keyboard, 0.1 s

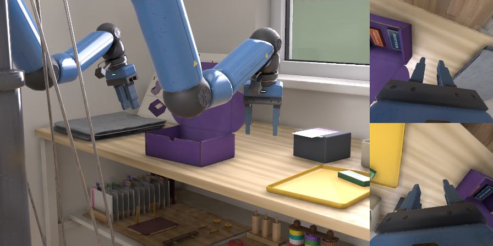R 193 280 1410, -1 99 14, -98 -3 18, 57. L -172 258 1716, 26 96 8, -73 14 67, 32. Base. Camera 1166, 0 18 98, 100 1 0

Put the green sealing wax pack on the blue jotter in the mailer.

R> d25 s11 i1 q4
